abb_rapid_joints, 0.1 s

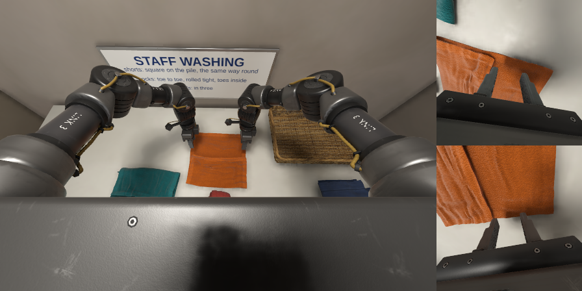R joints 71 5 -120 58 -59 7 60, 508 -127 67, -16 0 -99, 99 -4 -16, 42. L joints 73 5 -125 59 -53 11 58, 517 132 67, -16 -3 -99, 99 -4 -16, 44. Torso joints 941. Base. Head 0 63. Camera 114 0 817, 45 0 -89, 0 -100 0
T_ROB_R: MoveAbsJ [71.0,4.9,-120.0,58.5,-58.6,6.7,60.2], vmax, fine, tool0;
T_ROB_R: g_MoveTo 41.6;
T_ROB_L: MoveAbsJ [72.9,5.2,-125.1,58.9,-53.0,11.3,57.8], vmax, fine, tool0;
T_ROB_L: g_MoveTo 43.8;
Set_torso [941.3];
Set_base [0.0,0.0,0.0];
Set_head [0.0,63.0];

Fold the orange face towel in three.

T_ROB_R: MoveAbsJ [71.3,5.0,-120.1,57.7,-56.4,3.7,59.6], vmax, fine, tool0;
T_ROB_L: MoveAbsJ [73.0,4.3,-125.4,57.0,-51.7,8.2,57.5], vmax, fine, tool0;
Set_head [-0.1,62.9];
